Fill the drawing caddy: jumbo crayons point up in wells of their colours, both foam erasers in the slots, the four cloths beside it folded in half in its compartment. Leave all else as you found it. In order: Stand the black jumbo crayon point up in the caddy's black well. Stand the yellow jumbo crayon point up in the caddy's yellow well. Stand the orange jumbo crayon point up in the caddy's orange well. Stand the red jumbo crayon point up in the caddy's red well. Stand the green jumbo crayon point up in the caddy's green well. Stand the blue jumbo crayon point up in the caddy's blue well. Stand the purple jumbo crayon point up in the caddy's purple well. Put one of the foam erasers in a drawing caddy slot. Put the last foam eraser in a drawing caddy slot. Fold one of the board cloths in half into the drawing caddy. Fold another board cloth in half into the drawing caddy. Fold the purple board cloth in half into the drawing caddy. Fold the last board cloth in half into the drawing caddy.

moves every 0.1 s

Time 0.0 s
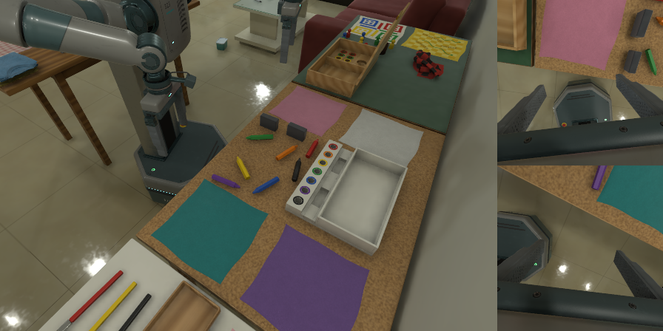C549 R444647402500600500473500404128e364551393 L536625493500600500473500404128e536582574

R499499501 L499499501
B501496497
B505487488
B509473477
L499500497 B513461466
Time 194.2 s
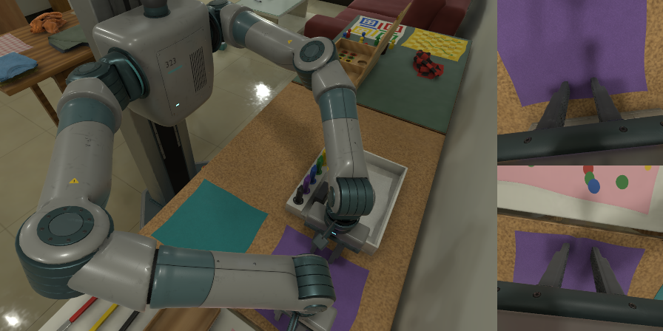C549 R524679285500600500416500555039e442587289 L550679325500600500416500554039e542588407

hold
hold
hold
hold
R500502501500500500496 L500502502500500500496
hold
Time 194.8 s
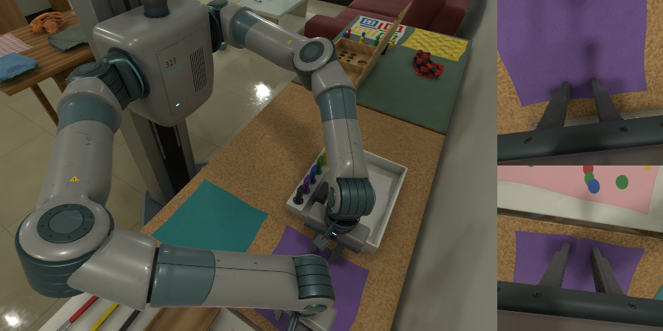C549 R524679285500600500416500555036e442587289 L550679325500600500416500554038e542588407

R500502501500500500497
L499502502500500500497
hold
hold
hold
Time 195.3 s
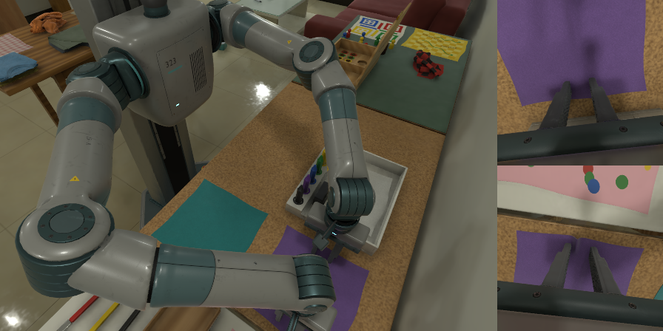C549 R524679285500600500416500555034e442587289 L550679325500600500416500554033e542588407

R499502501500500500497 L500502501500501500497
hold
R500502501500500500497
hold
R500502501500500500497 L500502502500500500495
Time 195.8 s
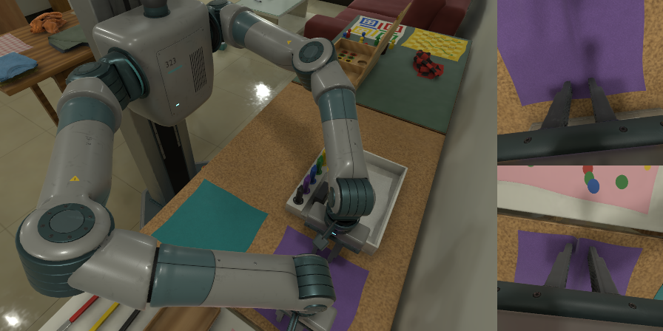C549 R524679285500600500416500555027e442587289 L550679325500600500416500555026e542588407

hold
R500502501500500500494 L499502502500500500495
hold
hold
hold
R500502500499500499495 L499502502500500500495
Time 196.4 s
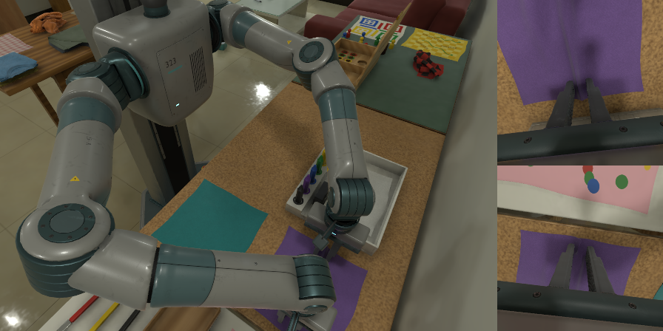C549 R524679285500600501416499555022e442587289 L550679325500600500416500555022e542588407

hold
L500502502500500500497
hold
R500502500500500500492 L500502501500500500494
hold
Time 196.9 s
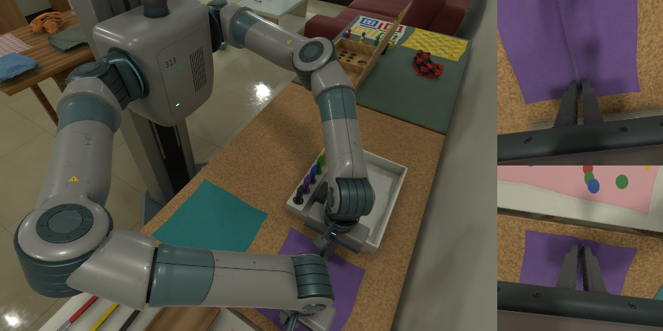C549 R524679285500600500416500555010e442587289 L550679325500600500416500555009e542588407

R500502500500500500496 L500502502500500500497
hold
R500502501499500500497 L499502502500500500497
hold
hold
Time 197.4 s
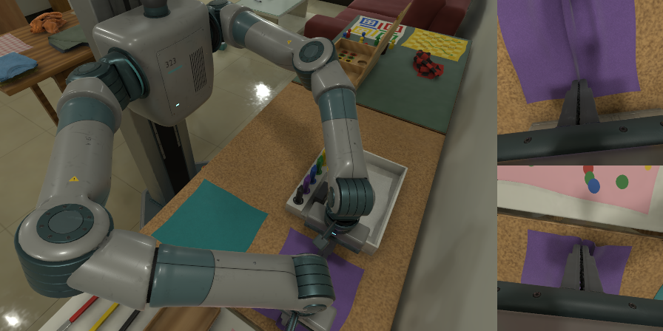C549 R524679285500600500416500555003e442587289 L550679325500600500416500554002e542588407

R499502500500500500500
L499501502
R499500500 L499500502
hold
L500499502
hold
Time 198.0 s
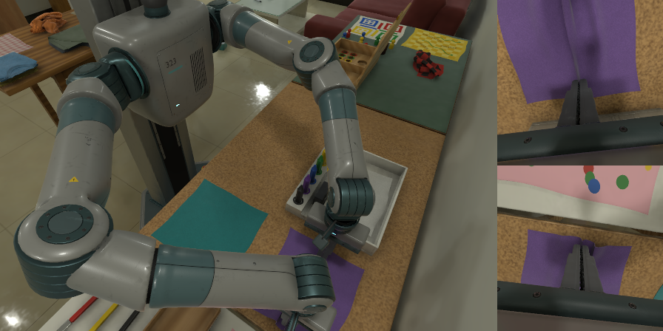C549 R524679285500600500416500554003e442587289 L550679325500600500416500555002e542588407

hold
R500491501 L499486502
R500480501 L499471502
R500465501 L500456502
R499453501 L500449502
R500447502 L500446503
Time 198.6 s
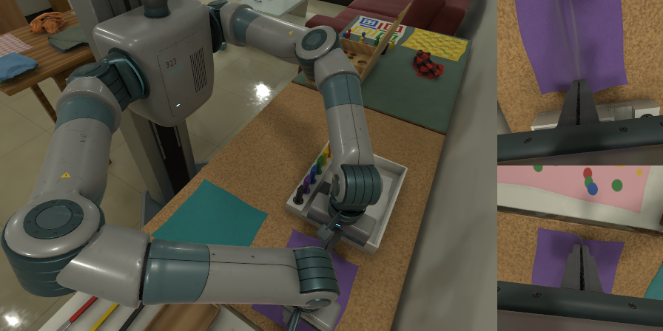C549 R524670285501600500416500555003e440582289 L550667325500600500416500555002e542580408

R502446503 L502446504
R507447507e508475507 L507447508
R512448511 L512449512
R518451516 L518451516
R522455520 L523455521
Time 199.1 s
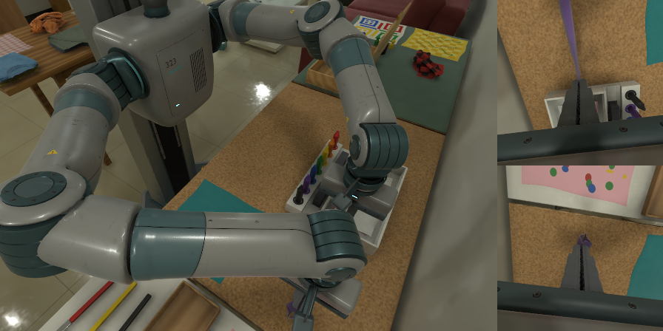C549 R527647288500600500416500555003e442572292 L553645327500600500416500555002e543568412

R527460524 L527460524
R530465527 L530465528
R533472531 L534473532
R535480534 L536480535
R537488537e541492522 L538488538
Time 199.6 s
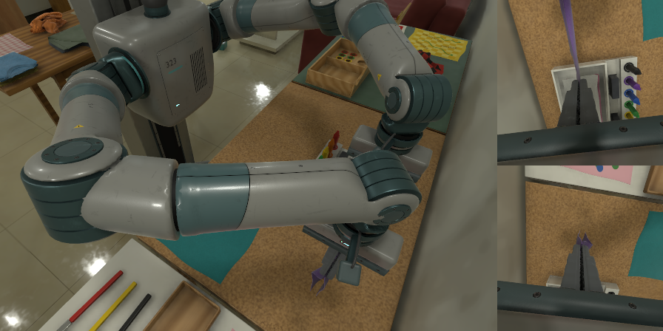C549 R540634299500600500416500555003e455565299 L566631339500600500416500555002e551560423

R538493538 L538493539
R538496538 L538495539
R538496539 L538496539
R538496539 L538496539
R538496539 L538496540
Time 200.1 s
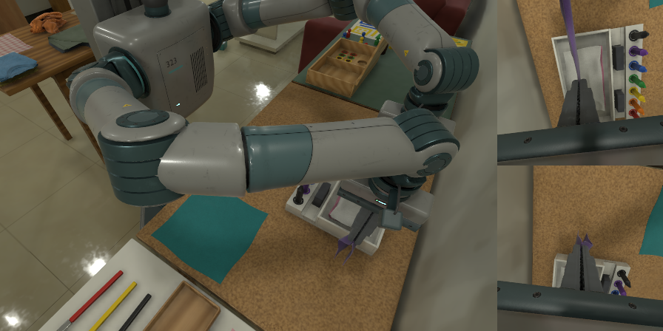C549 R557632315500600500416500555003e471563309 L583629355500600500416500555002e561557438

R538497539 L538498540
R537499539 L538499540e516502527
R537502539 L537502540e515504526
R536504539 L537504539e514505525
R534506537 L534505537
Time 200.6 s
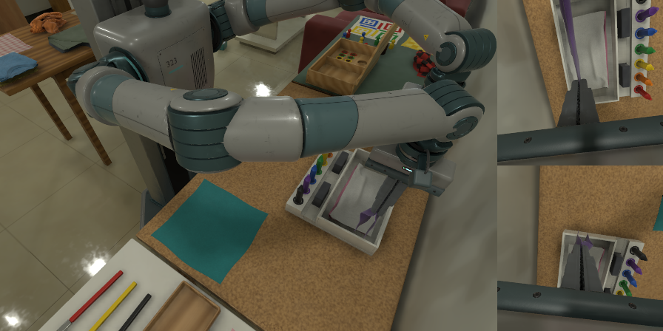C549 R573632332500600500416499555003e488565323 L599630371500600500416500555002e568557452

R531506533 L531506534
R524506527 L525505527
R518504520 L518504520
R510502512 L510502512
hold
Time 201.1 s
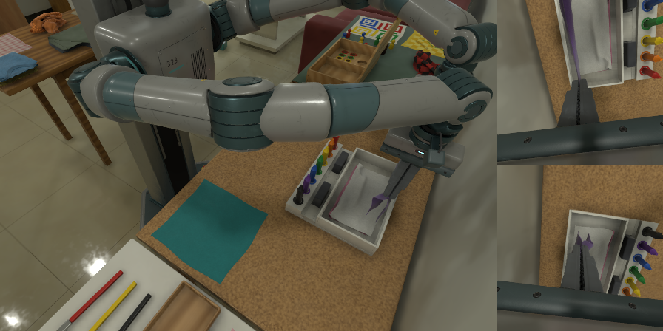C549 R583634343500600500416500555003e498568335 L609632382500600500416500555002e572559460

L500499502
hold
hold
R498499500
hold
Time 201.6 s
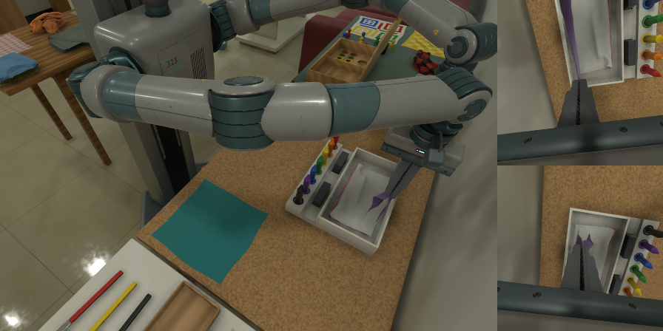C549 R584635343500600500416500555003e498568335 L610632383500600500416500555002e572559460

R497499499 L498498499
hold
R497499499
hold
hold
